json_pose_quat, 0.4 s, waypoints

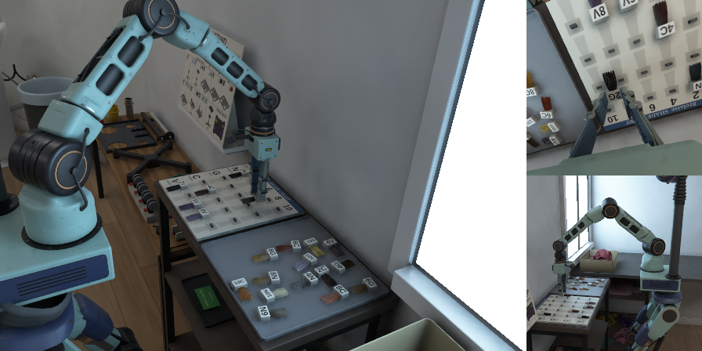R 557 137 69, -1 0 -100, 9 100 0, 31. Base. Camera -31 -864 760, 45 75 -48, 87 -49 5
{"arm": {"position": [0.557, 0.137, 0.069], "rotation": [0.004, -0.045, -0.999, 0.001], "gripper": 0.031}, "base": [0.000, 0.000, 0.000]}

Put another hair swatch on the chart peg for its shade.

{"arm": {"position": [0.550, 0.274, 0.066], "rotation": [0.002, -0.023, -1.000, 0.000], "gripper": 0.000}}
